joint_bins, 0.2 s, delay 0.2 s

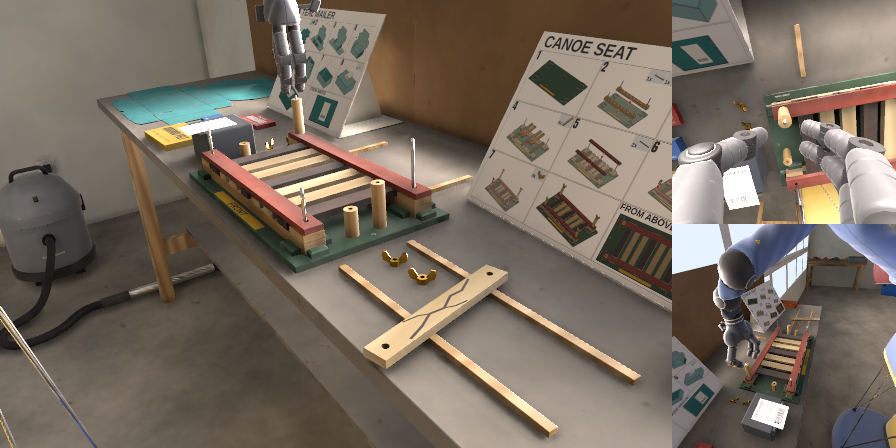R joints 124 -4 -123 85 -60 37 -78, 773 176 990, -1 -4 -100, -23 -97 4, 43, tips 0 -33 177, 15 32 178, -15 32 178. Torso joints 593. Base. Camera 256 -957 1244, 42 80 -43, 86 -50 -8

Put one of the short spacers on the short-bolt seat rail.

120 134 143 134 116 117 199 71 128 128 128 128 128 128 128 128 128 128 128 128 128
